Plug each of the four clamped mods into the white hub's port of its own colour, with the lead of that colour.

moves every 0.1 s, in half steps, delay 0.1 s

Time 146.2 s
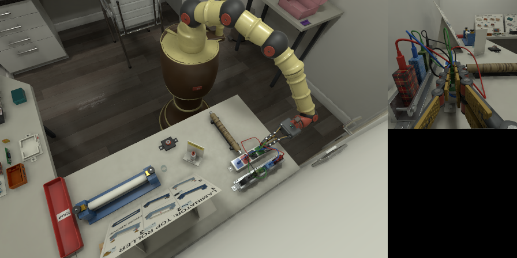C562 R595720344415513449448498585008e589640426

hold
hold
R497500498497500501500
R494504494
R494506494499500502500
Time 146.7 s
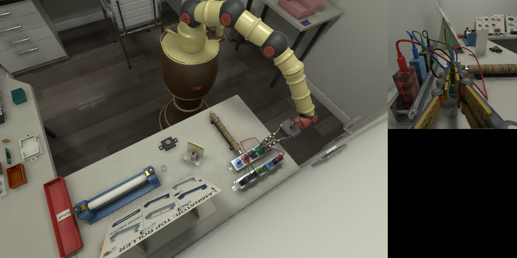C562 R595720343415513448448499585008e589642426

R497502498
R499502502
R498504503
R498512503
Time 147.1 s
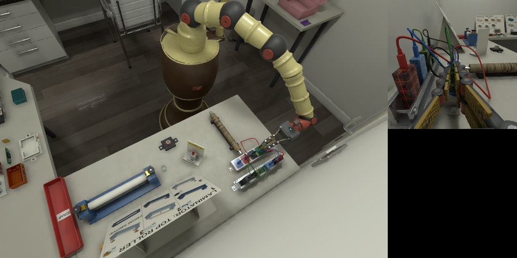C562 R595722342415512448448499585008e589644426

R496516502
R497522501
R499524502
R499522502
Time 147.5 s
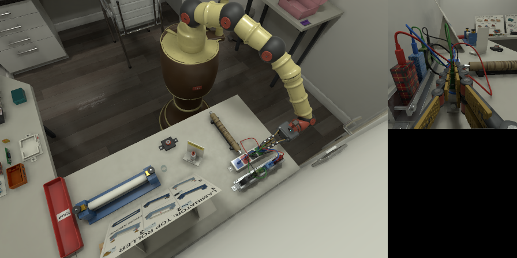C562 R595724342415511449448499585008e589648425

R499514502
R497502501
R497492501
R497490501
